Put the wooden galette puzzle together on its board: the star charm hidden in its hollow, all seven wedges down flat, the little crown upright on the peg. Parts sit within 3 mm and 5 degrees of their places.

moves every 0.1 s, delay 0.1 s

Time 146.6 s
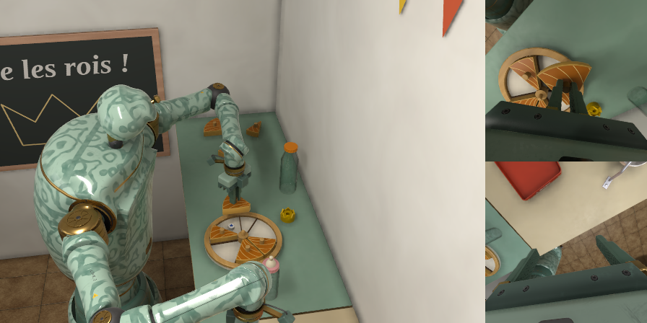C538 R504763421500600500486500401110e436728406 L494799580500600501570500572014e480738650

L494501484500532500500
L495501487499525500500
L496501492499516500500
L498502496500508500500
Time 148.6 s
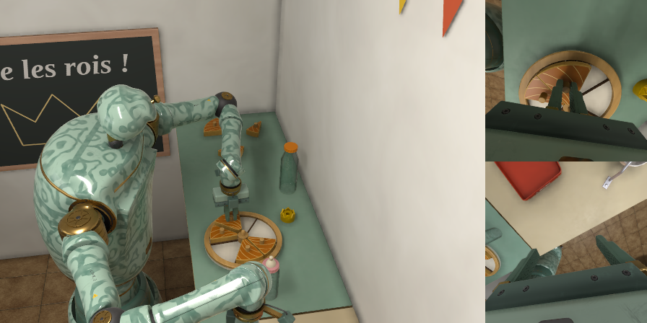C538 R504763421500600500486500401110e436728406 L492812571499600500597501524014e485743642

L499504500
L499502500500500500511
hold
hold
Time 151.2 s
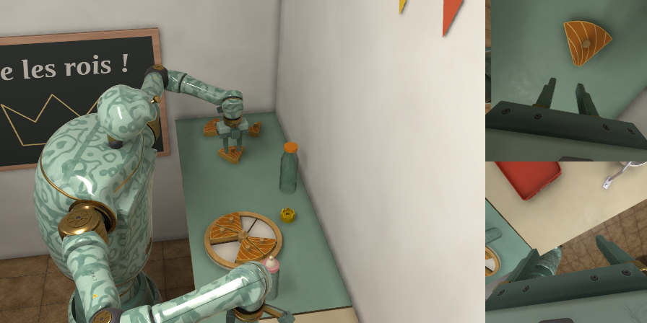C538 R504763421500600500486500401110e436729406 L492802658499600499595502532039e424735675

L500505544501498500500
L500509529
L501512514
L500512505
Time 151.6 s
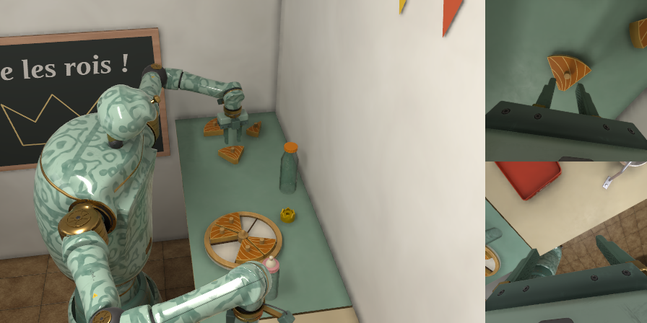C538 R504763421500600500486500401110e436728406 L491805674499600499594502534039e421734675

L500510502
L500507500
L500503500
L500501500
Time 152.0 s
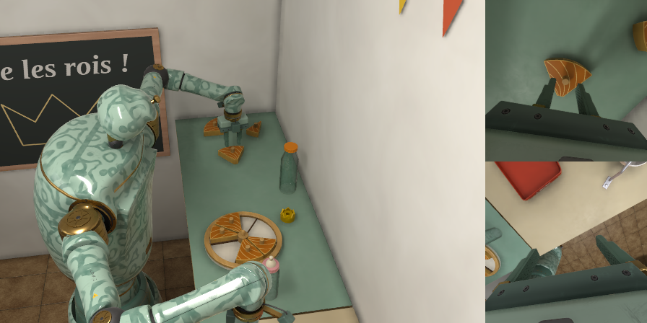C538 R504763421500600500486500401110e436728406 L492809675499600500594501534039e423734675

hold
hold
L499505499
L499510498
L499514499
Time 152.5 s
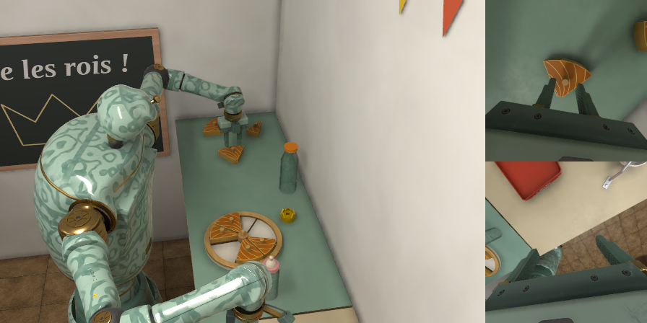C538 R504763421500600500486500401110e436728406 L491811675499600500594501534039e423734675

L499515500
L499511500
L500505500500500499461
L500502500
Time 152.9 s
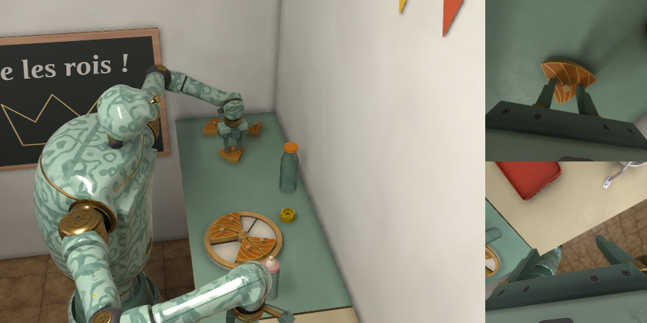C538 R504763421500600500486500401110e436728406 L491817674498600500594501534039e425734675

hold
hold
hold
hold
L500495500
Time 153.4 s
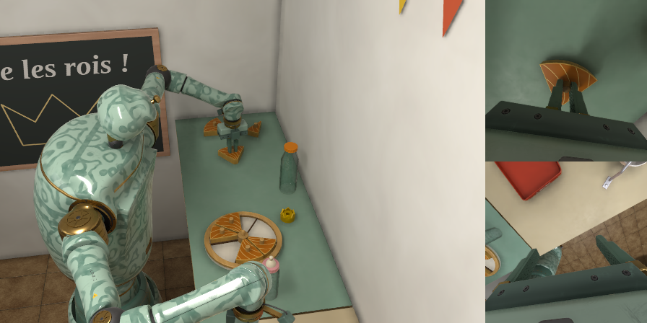C538 R504763421500600500486500401110e436728406 L491817674499600500594501534014e425734675

L500487499e495503501
L499473498
L499461496500498500500
L499464485500492500500
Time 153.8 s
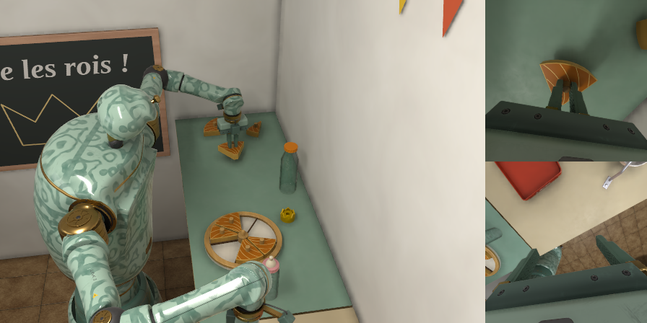C538 R504763421500600500486500401110e436728406 L491809674500600500594500534014e422735675

L499473472500487500500
L499485456500481500500
L499495444499475500500e512503500
L499499438499472500500e518505500
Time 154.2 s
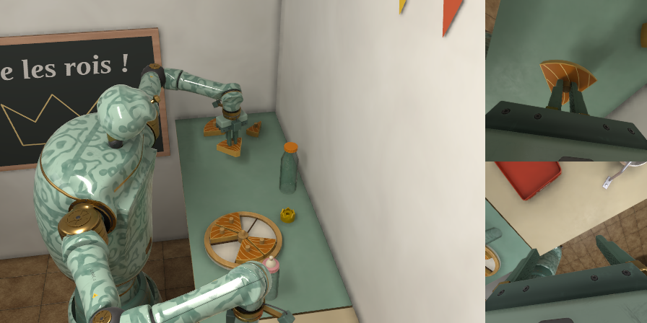C538 R504763421500600500486500401110e436728406 L491799659499600500583500555014e421734675

L499499437499471500500
L499500436499471500500
L499500436499471500500
L498500436499471500500
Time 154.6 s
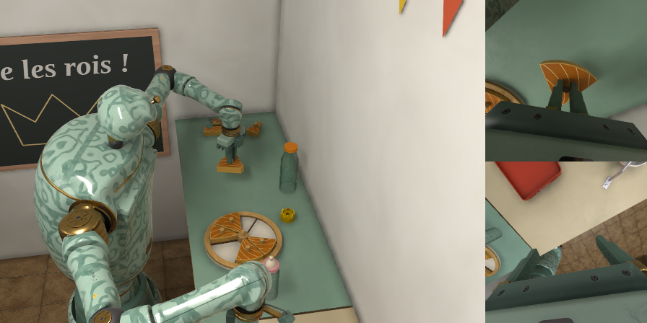C538 R504763421500600500486500401110e436729406 L491799631499600501552500586014e432735675

L498499435498471500500
L498499435498471500500e556496479
L498500435499471500500
L499500435499471500500
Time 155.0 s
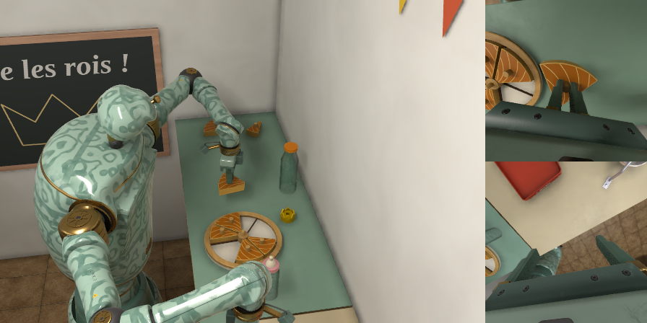C538 R504763421500600500486500401110e436728406 L490799603499600500510500600014e454734668

L499500435499471500500
L498499435499470500500
L498499435498471500500
L498500435498471500500
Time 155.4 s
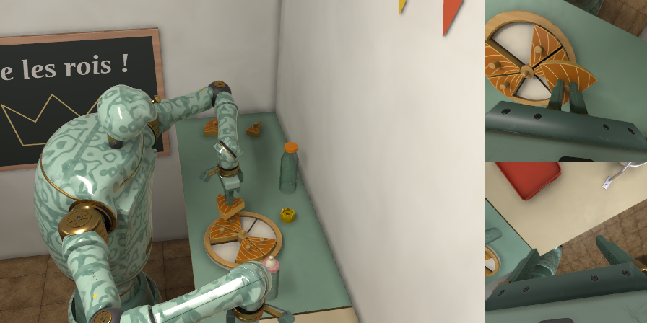C538 R504763421500600500486500401110e436728406 L489799575499600501465499594014e480736650

L498500438499472500500e533512440
L498501446499476501500e524510446
L499501456499480500500
L499503472499487500500
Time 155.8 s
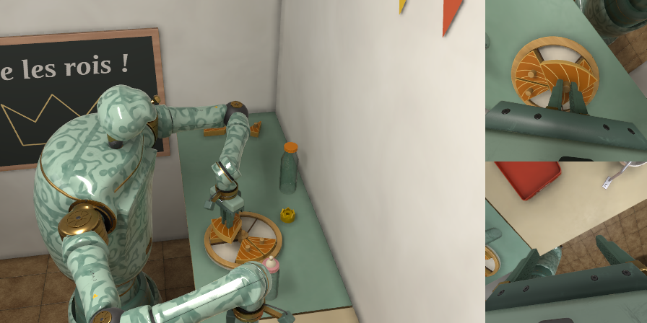C538 R504763421500600500486500401110e436728406 L489799550499600500432499573014e495741625

L500503486499494500500
L500503495
L500503498
hold
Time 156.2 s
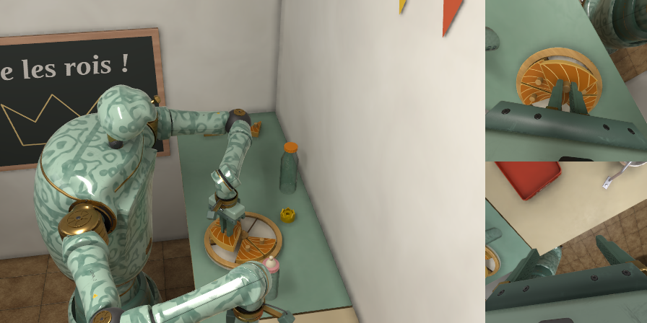C538 R504763421500600500486500401110e436728406 L489801544499600500426499567014e497744617

L499501500
hold
hold
hold
L500502501500499500500
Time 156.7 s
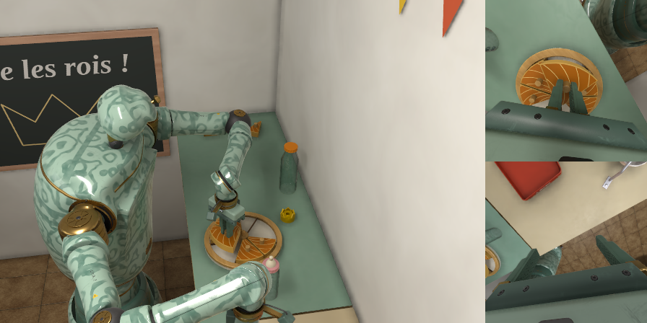C538 R504763421500600500486500401110e436729406 L489801544499600499426500567014e497745617

L501506501501499500500
L501512501
L500518501
L499520501
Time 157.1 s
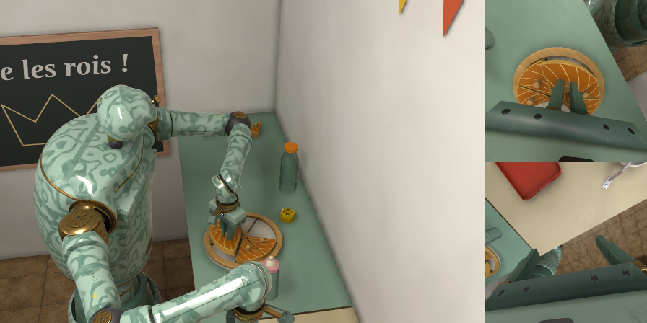C538 R504763421500600500486500401110e436728406 L489806545499600500425499566014e497746616

L499518500
L499513500
L499508500
L500504500
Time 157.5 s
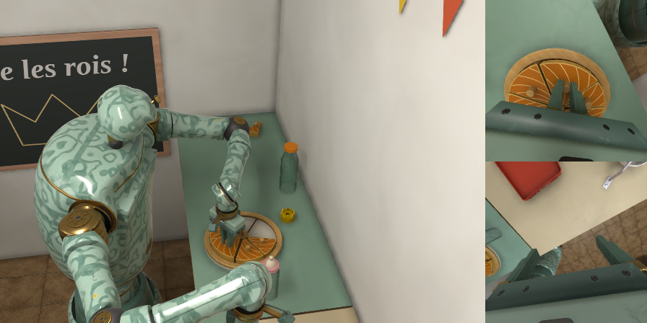C538 R504763421500600500486500401110e436729406 L489813545499600500425499566014e496751616

L500502500500500500512
hold
hold
hold
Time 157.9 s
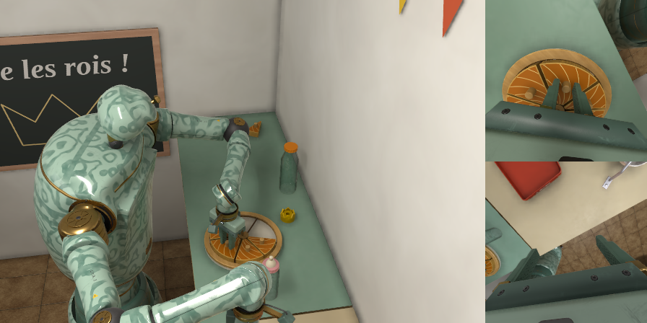C538 R504763421500600500486500401110e436728406 L489814545499600500425499566026e495752616

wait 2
L500494500
L500488500
L499478502
L499472505
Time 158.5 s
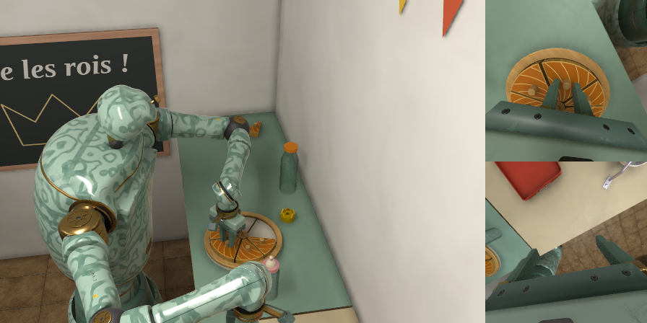C538 R504763421500600500486500401110e436729406 L489810545499600500425499566026e496750616

L502476515501500499500
L504487527501500499513
L506495541502500499500
L508498552503500498500
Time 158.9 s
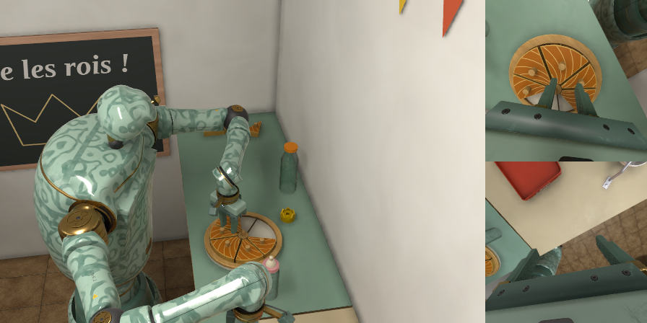C538 R504763421500600500486501401110e436729406 L491802553500600501425499567039e495744623

L508499558503500498500
L508500559503500498500
L509500560503500497500
L509500560504499497500
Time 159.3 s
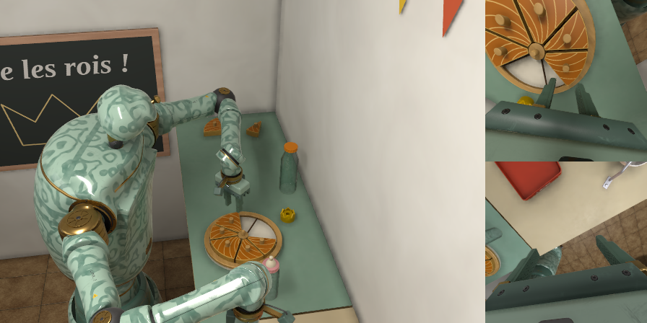C538 R504763421500600500486501401110e436729406 L494802579503600505425499567039e484740645

L508500560504499498500
L509500560504500498500
L509499560504500497500
L509499561504500497500
